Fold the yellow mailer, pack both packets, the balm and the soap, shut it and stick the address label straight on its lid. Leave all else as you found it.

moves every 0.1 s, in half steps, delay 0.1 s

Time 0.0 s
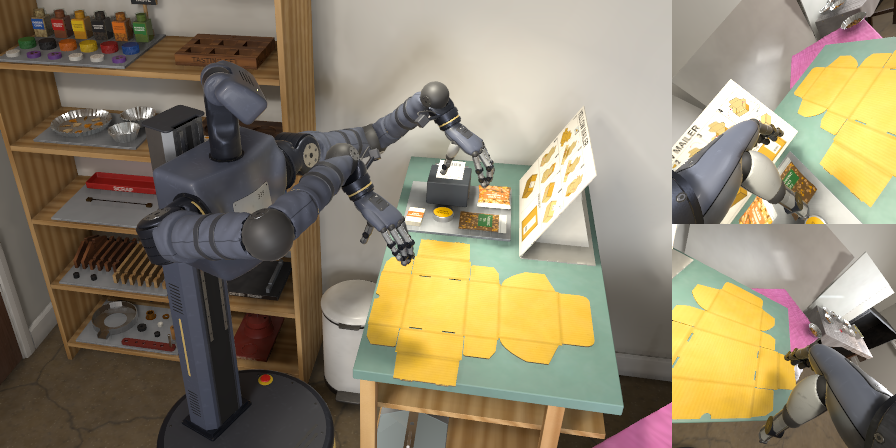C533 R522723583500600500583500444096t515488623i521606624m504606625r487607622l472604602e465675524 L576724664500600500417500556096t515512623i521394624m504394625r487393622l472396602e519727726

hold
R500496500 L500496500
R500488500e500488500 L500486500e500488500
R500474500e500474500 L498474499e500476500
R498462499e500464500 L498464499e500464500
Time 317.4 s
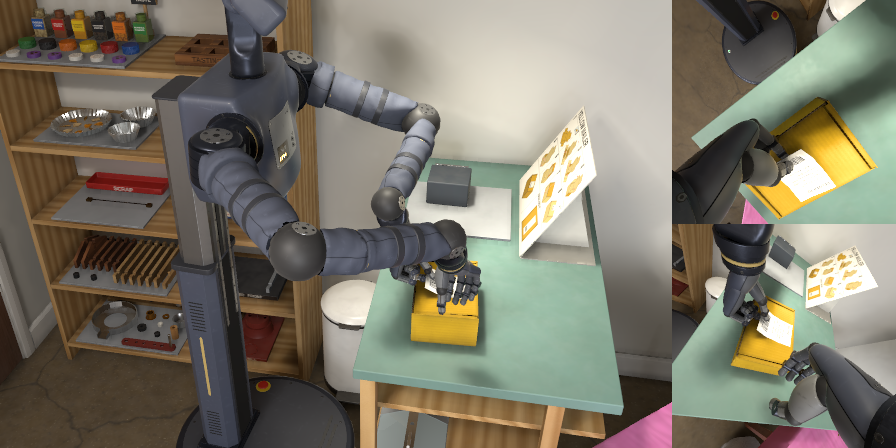C533 R552733546493599488547514587035t515522624i521571625m504572625r487572622l472575609e481661490 L548748588581558488557418492000t515457624i516446625m507455563r490457556l478458551e547684661

R511508531504488498500
R521516561508474496500 Lt502490497i502509497
R527522575510468496500 L500502502
R527522575510468496500
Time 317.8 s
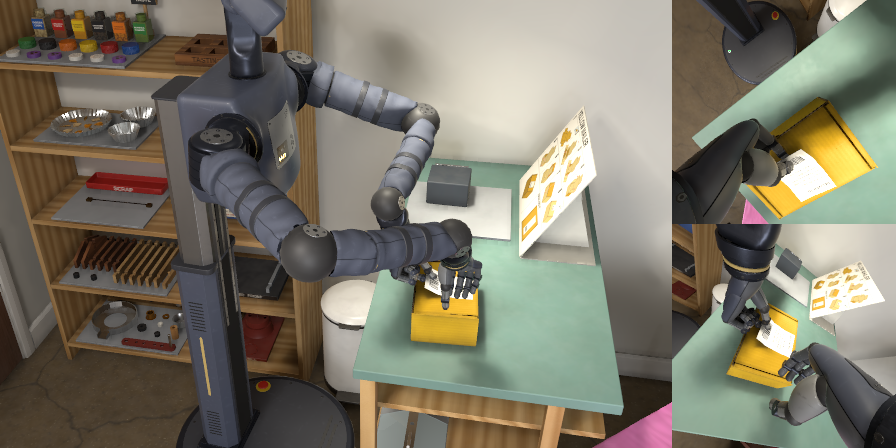C533 R555736555496600491536510593035t515522624i521571625m504572625r487572622l472575609e486664493 L548748588581558488557418492000t515457624i517447625m507455563r490457556l478458551e547684661

R525522575510468496500
R521524573510472494500
R515530565508480496500e536528544
R510536554504488498500
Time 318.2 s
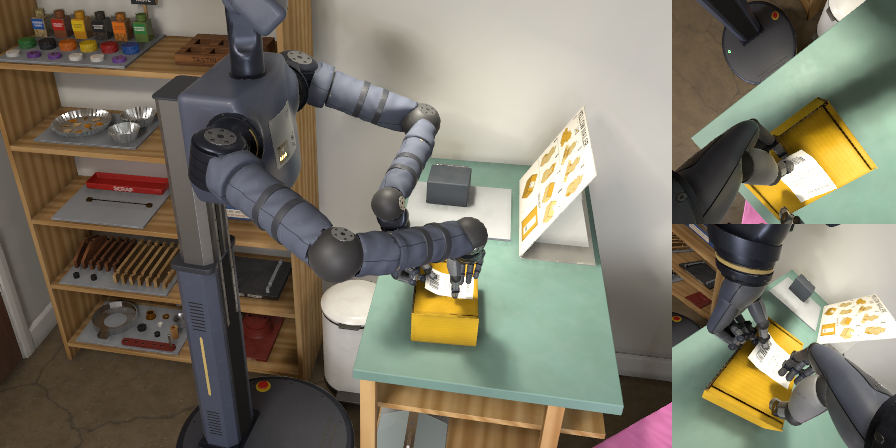C533 R560741571500600498515502599035t515522624i521571625m504572625r487572622l472575609e496672503 L548748588581558488557418492000t516457624i517447625m507455563r490457556l478458551e547684661

R504536544
R499536532
R497532516
R498526504
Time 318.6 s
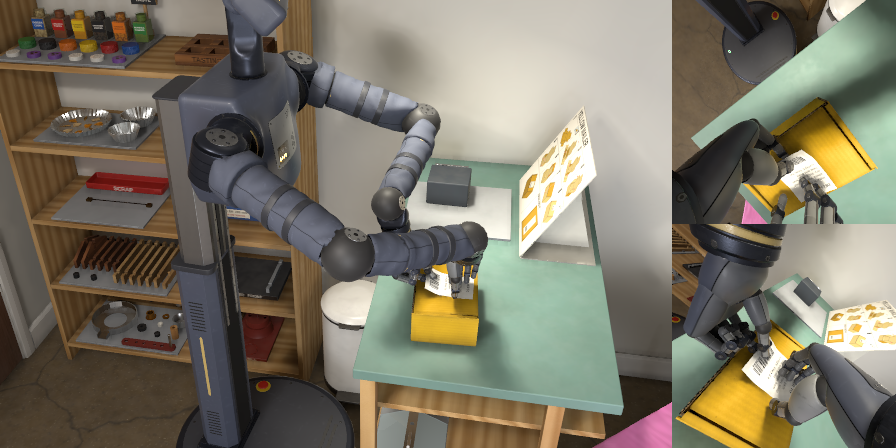C533 R561749580500600499511501599035t515522624i521571625m504572625r487572622l472575609e501677510 L548748588581558488557418492000t516457624i517447625m507455563r490457556l478458551e547684661

R498524500
R498528498i500502501
R498528496
Ri499503501 Lt501492497i501512495
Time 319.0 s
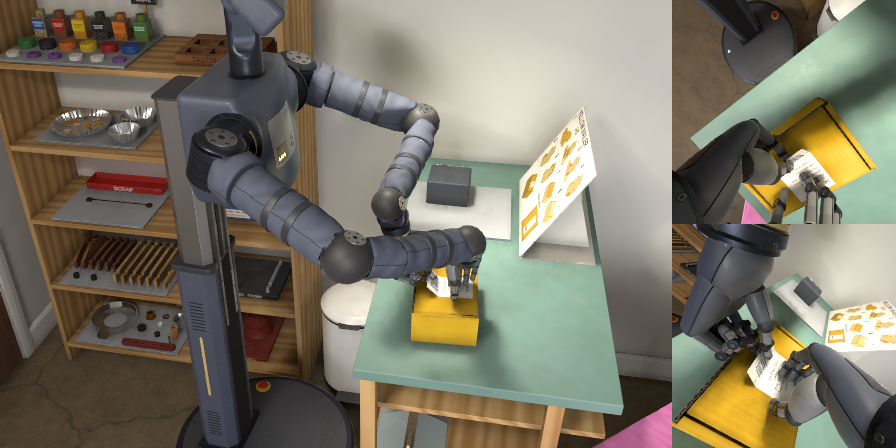C533 R561750580501600500511500599034t515522624i521570625m504571625r487572622l472575609e501679511 L548748588581557488557418492000t516456624i517445626m507455563r490457556l478458551e547684661

Ri499504501m500501501
hold
Ri499505501 Lt501493498i501508497
Ri499506501m500502501 L500496498t500497499i500503499
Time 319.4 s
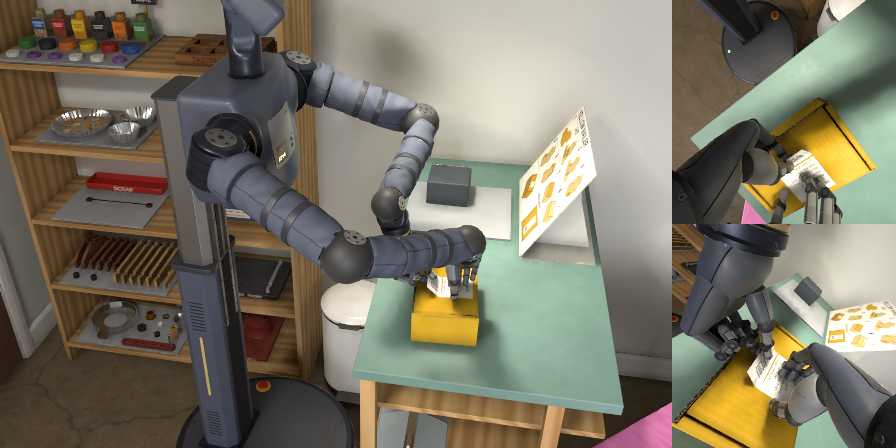C533 R561750581501600500511500599034t515522624i521569625m504571624r487572622l472575609e501679511 L548748588581557488557418492000t516457624i516446625m507455563r490457556l478458551e546684661

Rm500502502 Lt500501500i500499500
Ri499506502 L500496498t500502500i500497500
Rt499500500i499507502 L498496498t500504500i500497500
Rm500503502 L498496498t500505500i500497500
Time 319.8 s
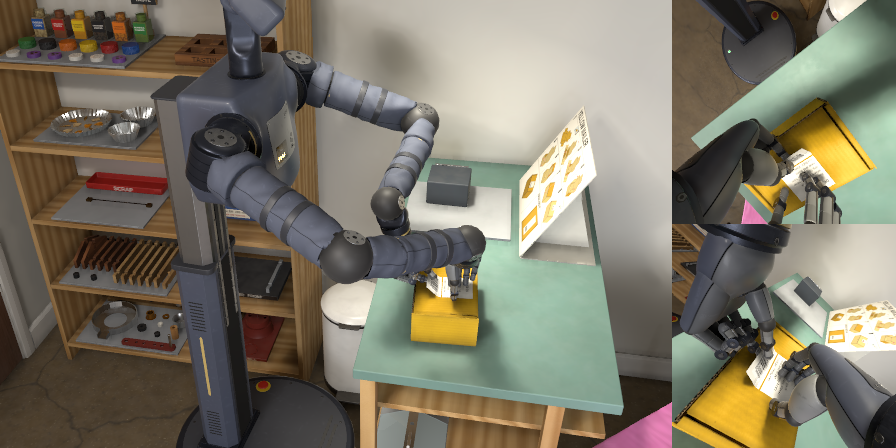C533 R561750581501600500511500599034t515522624i521569625m504571625r487572622l472575609e501680511 L548748588581557488557418492000t516458624i516442626m507455563r490457556l478458551e547684661

Ri500508501 L498494498t500514500i499490499m500502503r500501502l500501501
L496494500i499489498m500503505r500502506l501502505
Ri500509502 L492494500i499490498m500501507r500501504l500501504
Rm499504502 L486494499t499505500m500500506r500501503l500501503
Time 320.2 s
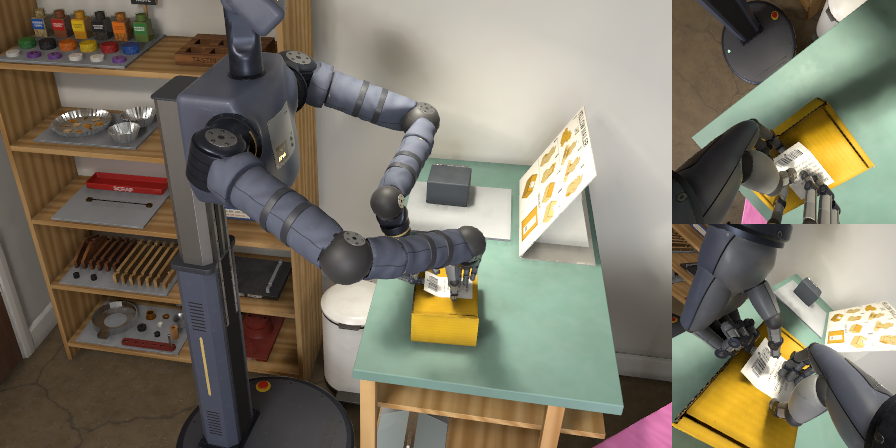C533 R561750580501600501511499599034t516522624i521570625m504571625r487572622l472575609e501680511 L548747588581557488556418492012t516471624i515430625m507458567r490459560l478460554e547684661

Ri500509501 L480492501m500499506r500500502l500500502
Ri500510501 L474492501
Rt498501501m499504502 L470494503i499501499r500500502l501500502
Ri499508501 L468494503r500500502
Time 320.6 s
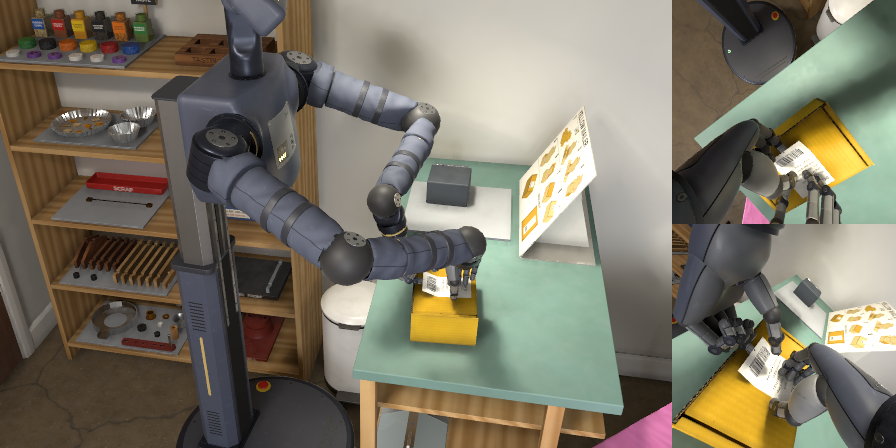C533 R561750581501600501511499599036t516522624i521573626m504572625r487572622l472575609e501680511 L546746589582556488556417492017t515474624i515427625m507457573r490459562l478460557e547684661

L468496503i499503499r500500502l500500502
Rt498499500i499503500 L468496501r500500502
Ri499501500 L472496501i500504500l500500501
Rt497498500i499500500 L492500502i500504501r500501501
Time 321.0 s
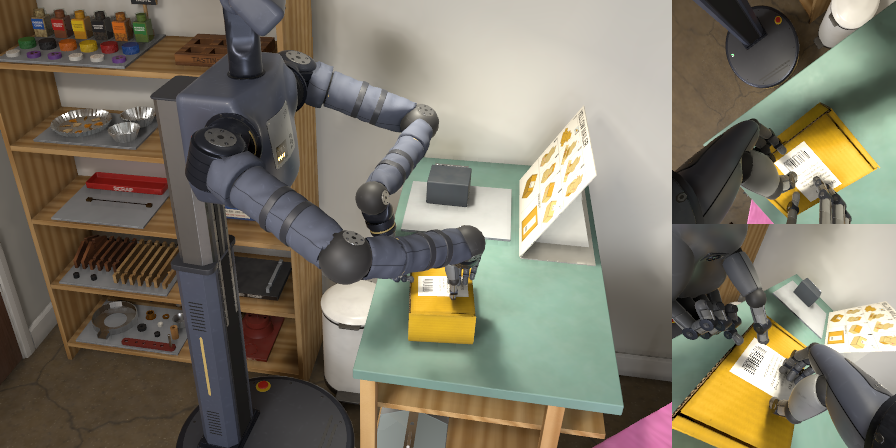C533 R561750581501600501511499599036t516523625i521577626m503573625r487572622l472575609e501680511 L540745589581557488556418492016t515474624i514429624m507457574r490459565l478460559e546684660

Ri499499500 Lr500501501
Rt497498500i499498500m501503502 Ll501501501
Rt497498500i500498500 Li500501500
Rt497498500i500497500 L504502498500500500500
Rt497498500i500496500
